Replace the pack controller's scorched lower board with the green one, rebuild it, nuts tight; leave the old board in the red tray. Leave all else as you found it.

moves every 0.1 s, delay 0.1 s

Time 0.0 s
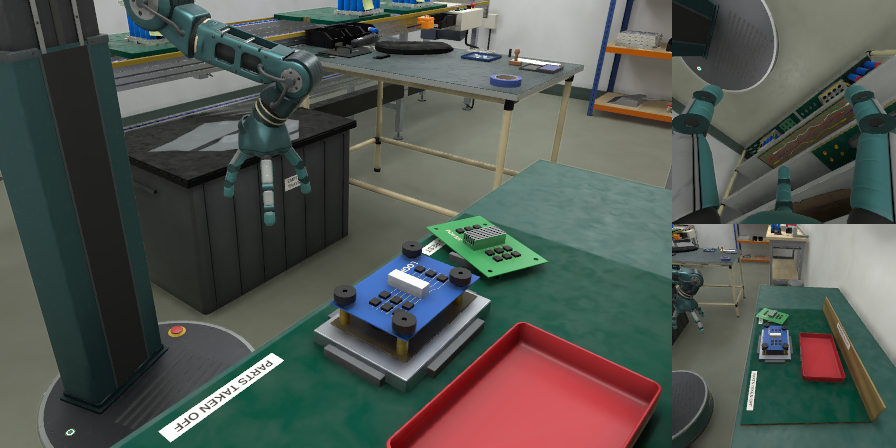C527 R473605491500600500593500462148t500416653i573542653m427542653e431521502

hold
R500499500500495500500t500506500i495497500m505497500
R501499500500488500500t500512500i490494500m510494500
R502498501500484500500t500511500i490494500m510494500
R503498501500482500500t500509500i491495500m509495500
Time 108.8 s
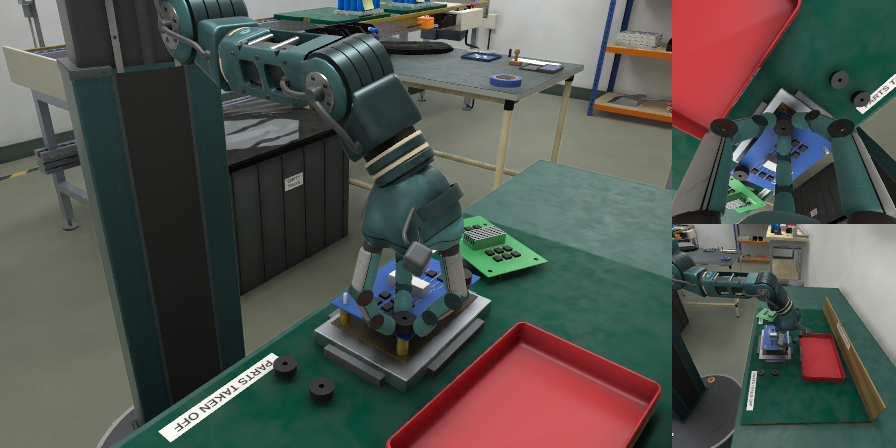C527 R522584371500600500417500555021t500481652i517510652m484509652e465520431

R500500500500462500500
R500500500500452500500
R500500500500447500500t500508497i491494496m509494495
R500500500500445500500t500509497i490494495m511494495
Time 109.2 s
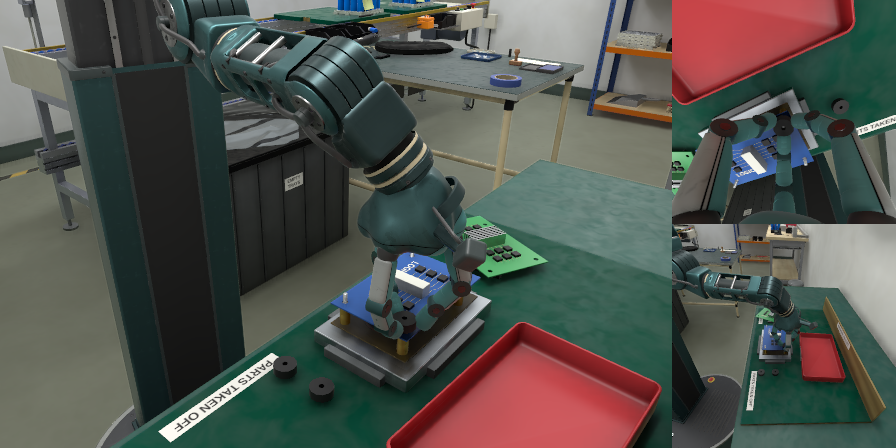C527 R522584371500600500400500500020t500481652i516509651m485509652e466519426

R500499500500445500500t500510496i489493494m511493494
R500499500501445500500i489493494
R500500500501445500500i489493494
R500500500500445500500i489493494
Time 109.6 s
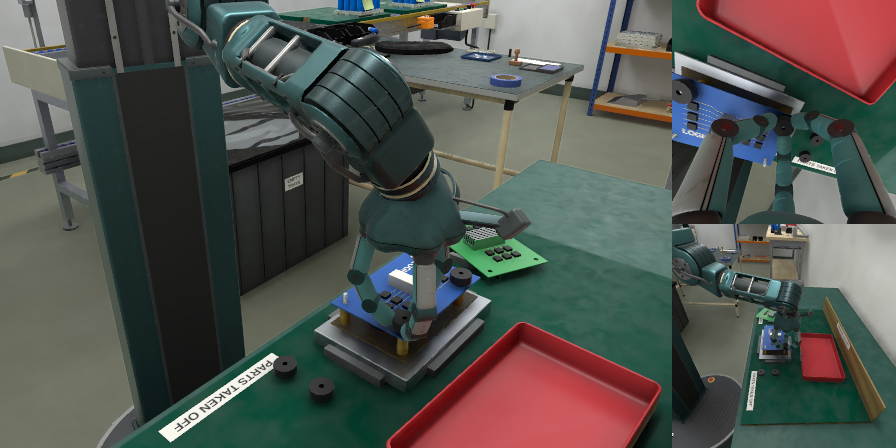C527 R522584371500600500433500426020t500482652i516509651m485509652e473513414

R500499500500446500500
R500500500500446501500
R500500500500445501500
R500499501500445500500
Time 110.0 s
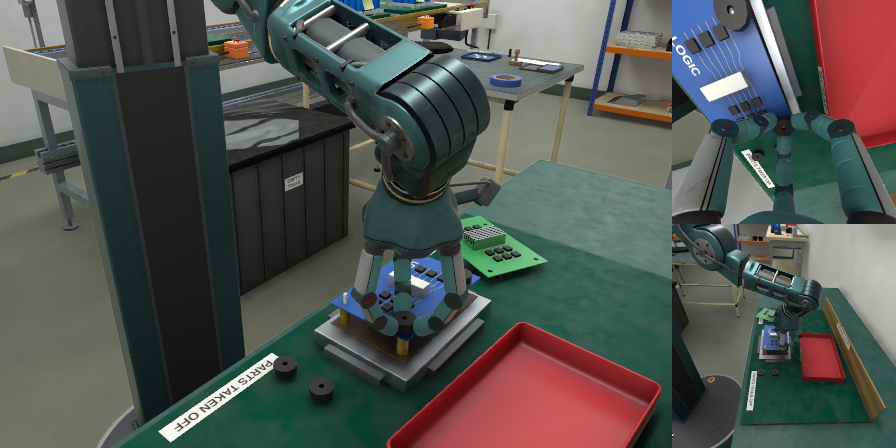C527 R522584371500600500499500400019t500482652i516509651m485509652e484503403

R500500501500446500500
R500500501500445500500
R500499501500445500500
R500500500500446500500
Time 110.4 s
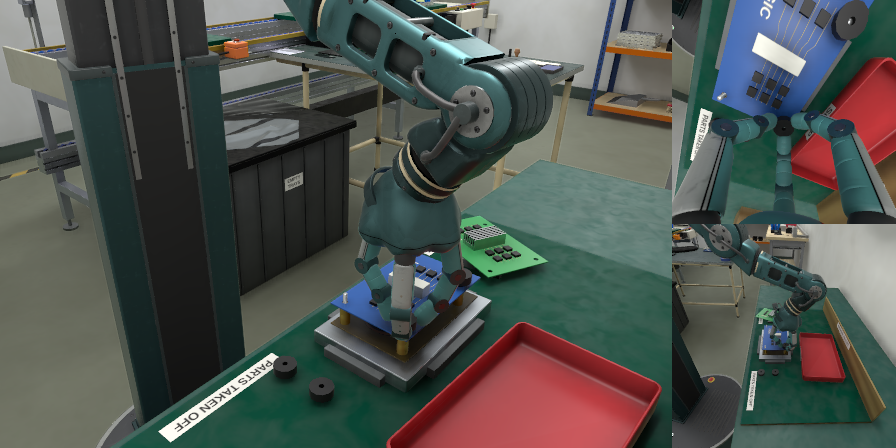C527 R522584371501600500580499440019t500482652i516509651m485509652e494496402

R500500500499445500500
R500500500499445500500
R500500500499446500500i489492494m511493494
R500500500499445500500i489492494m511493494
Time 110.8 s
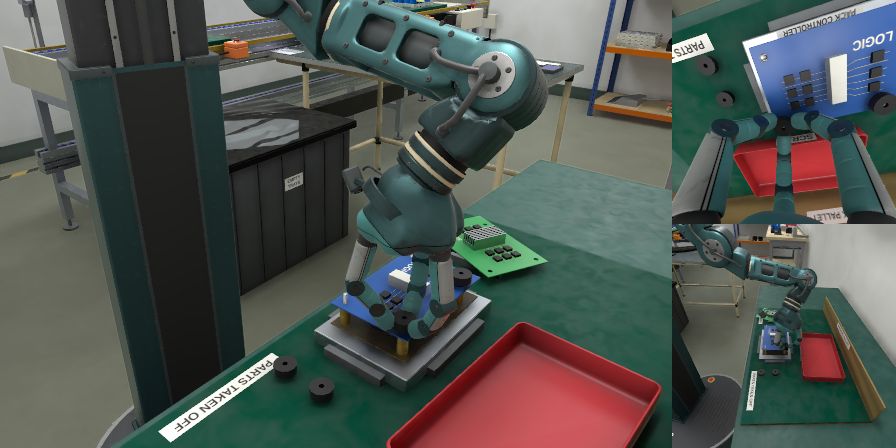C527 R522584371501600500598499519019t500482652i516509651m485509652e492505413

R500500500500445500500i489492494m511493494
R499500500500445500500i489492494m511493494
R499500500499445500500i489492494m511493494
R500500501499446500500i489492494m511492494
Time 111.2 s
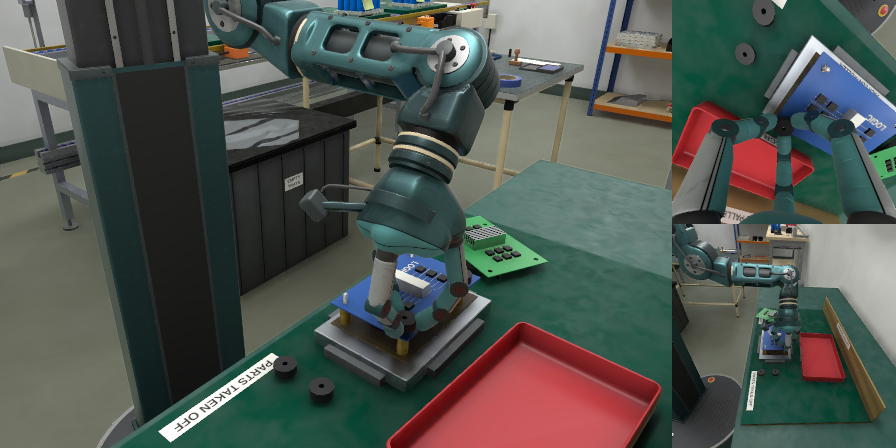C527 R522584371500600501552499586019t500482652i516509651m485509652e481514424

R500500501500446500500t500508496i490493495m510493494
R499500500500448500500t500504498i496497498m505497498
R499500500500450499500t500500499i501500500m499500500
R500500500500461499500t500499500
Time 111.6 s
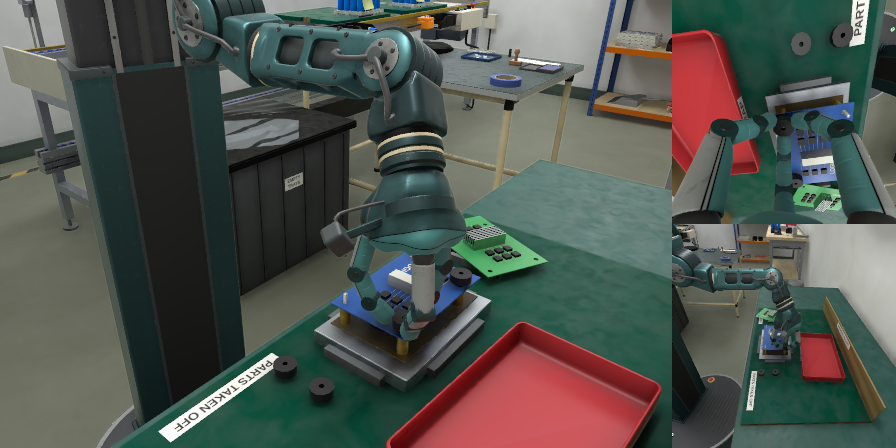C527 R522583371500600500474499597020t500481652i516509651m484509652e470519431

R500499500t500499500i502501500m499501500
R500499500500506500500t500498500i502501500m498501500
R500499500500529500500t500496500i503502500m497502500
R500500500500544500500t500495500i504502500m495503500
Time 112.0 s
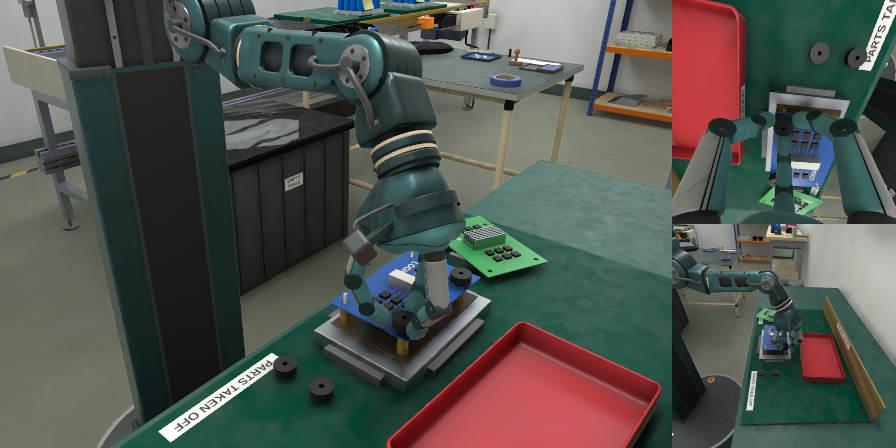C527 R522583371500600500462500592025t500479652i518511652m482510652e467520432

R500500501500550500500
R501500500500553500500i503501501
R501500499500555500500
R501500499500555500500t500499501
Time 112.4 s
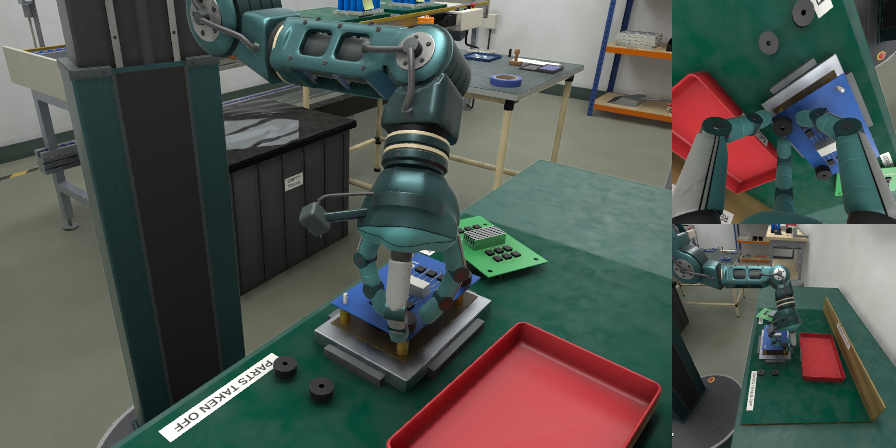C527 R522583371501600500537500593034t500474652i522513652m478513652e475518429

R501500500501554500500
R501499500501554501500
R500499499501555501500
R500500499500555500500m499500500
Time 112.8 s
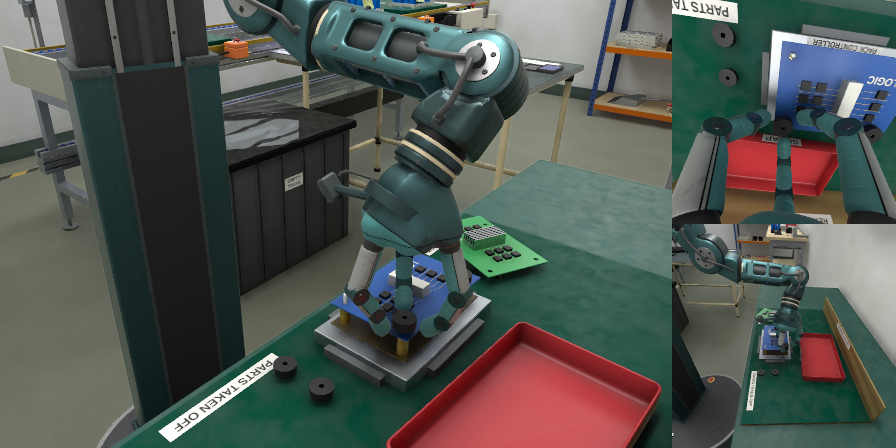C527 R522583371500600500593500536036t500473653i523513652m478513652e487510419

R499500499500554500500
R499499499501554500500
R500499500501554500500
R499499500500554500500
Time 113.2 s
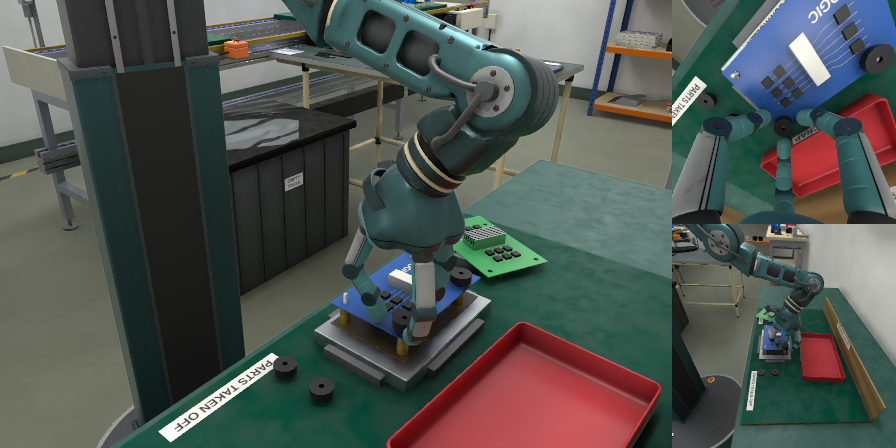C527 R522583371501600500589499455036t500473653i523513653m477513652e494499407

R499500499500555500500
R500500500500555500500
R500500500501554500500
R499500500501554499500
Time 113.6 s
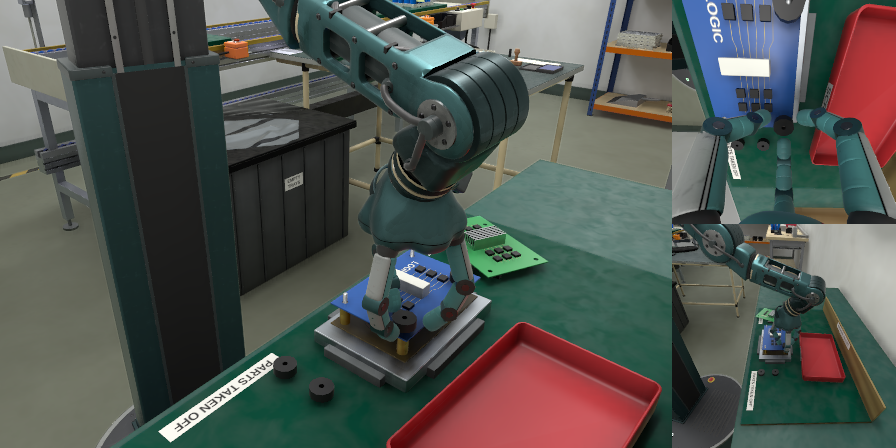C527 R522583371500600500527500404036t500473653i523513653m477513652e490499401

R499500500500555499500
R499501501500554500500
R499500501500554500500
R500500501500554500500
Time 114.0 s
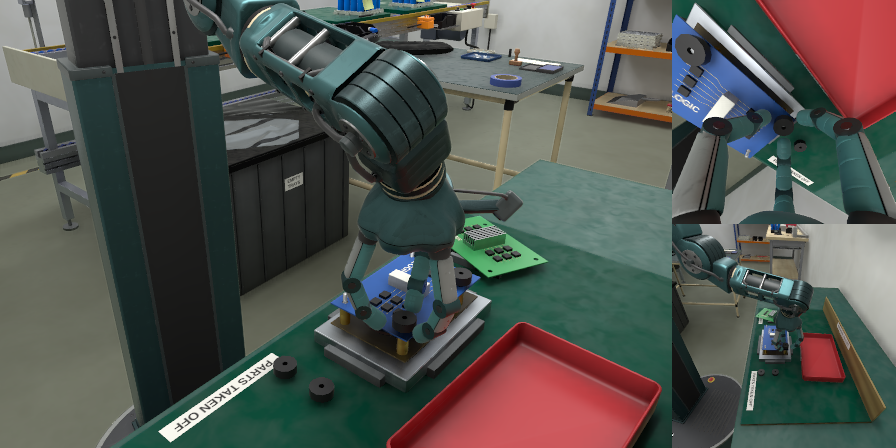C527 R522583371500600500448500415036t500473653i523513653m477513652e478508408

R500500500500554500500
R499500500500555500500
R499500501500555500500
R500501501500553500500
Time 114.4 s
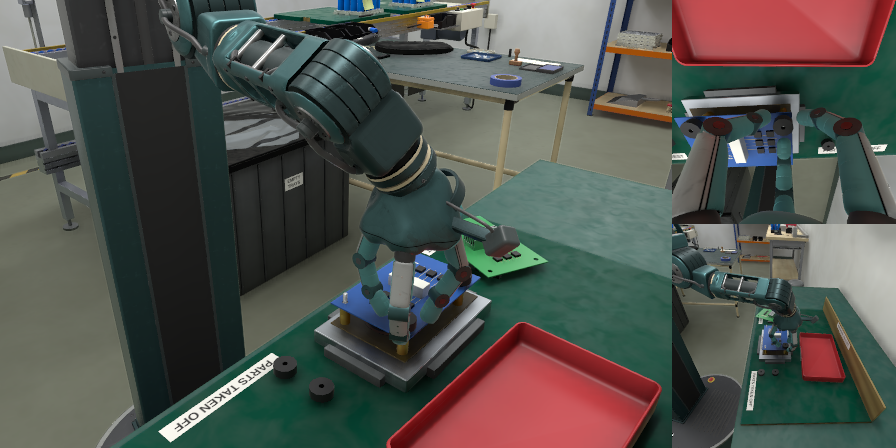C527 R522583371499600501402499482036t500473653i523513653m477513652e469517420

R500501501499551500500
R500500501499547500500t500503500i498499500m501499500
R501500500499531499500t500506500i496497500m504498500
R501502500500512499500
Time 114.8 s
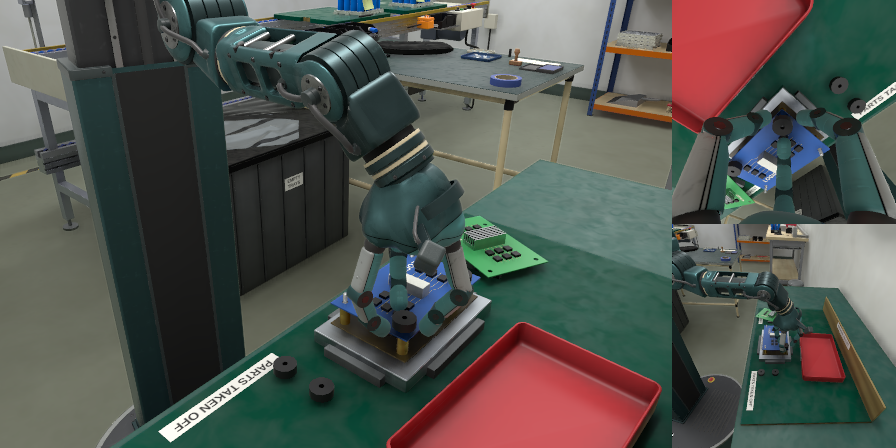C527 R522583371500600500414500551034t500475653i522513653m477513652e465520430

Rt500506500i495497500m504498500
R500501500500500500500i496498500m504498500
Rt500502499i499499499m501499499
R500500501t500504498i496497498m504497498
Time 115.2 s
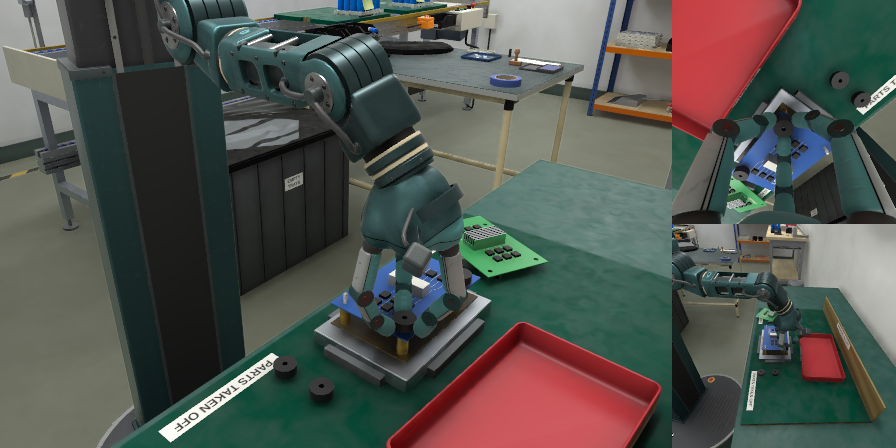C527 R522584371500600500417500556023t500481653i517510653m482510652e465520431

R500500501500499500500t500505497i495497497
R500500500500484500500
R499499500500465500500t500506498i494496497m505497498
R499499500500453500500t500507497i492496496m507496497
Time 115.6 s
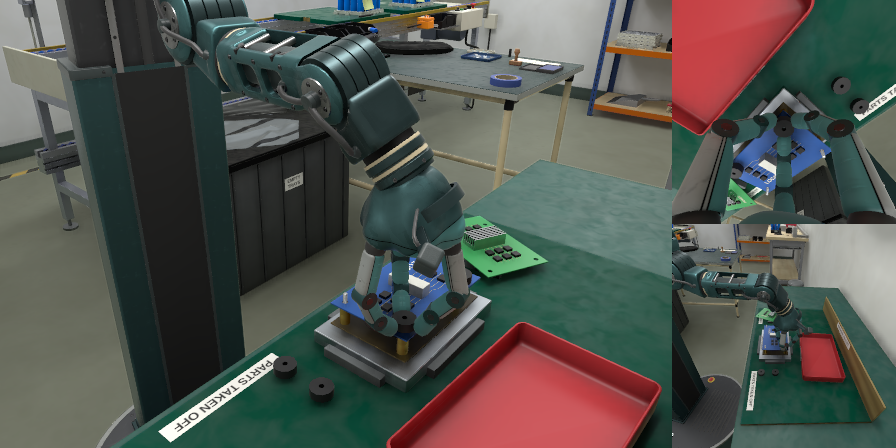C527 R522584371500600500409500541021t500481652i516509652m483510651e465520431

R500500500500448500500t500508497i491495496m508495497
R500500500500445500500t500510496i490494495m509495496
R500499500500445500500i489493494m510494495
R500499500500445500500t500511496i488493494
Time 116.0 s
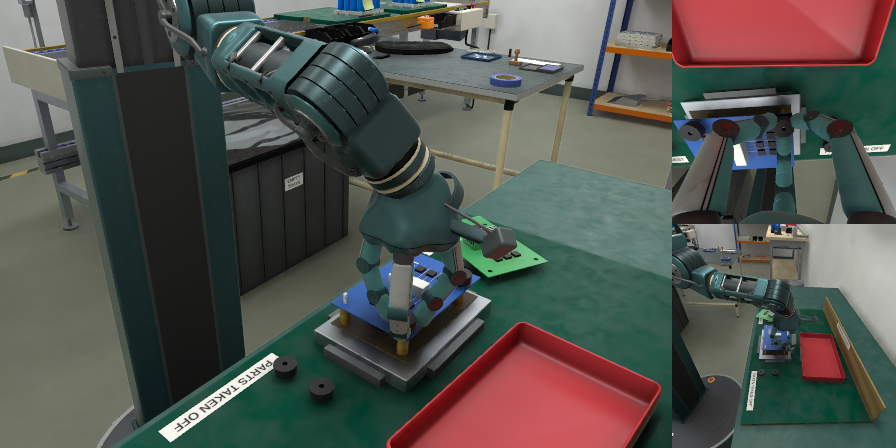C527 R522584371500600500407500463020t500482652i516509651m484509651e469517421

R500499500500445500500t500511495
R500499500500445501500m510494495
R500500500500445501500t500510495
R500500500501446500500
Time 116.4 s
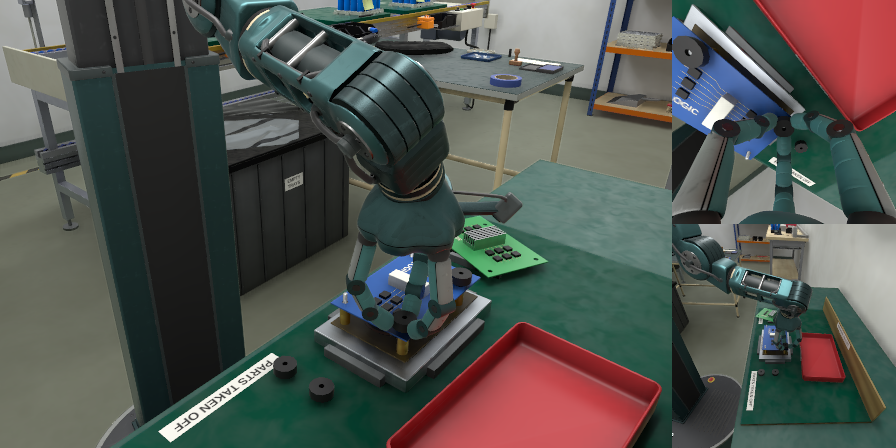C527 R522584371500600499455499411019t500482652i515509651m484509651e478509409

R500499500501446500500
R500499500500445500500
R500500500500445500500
R500499500500446500500
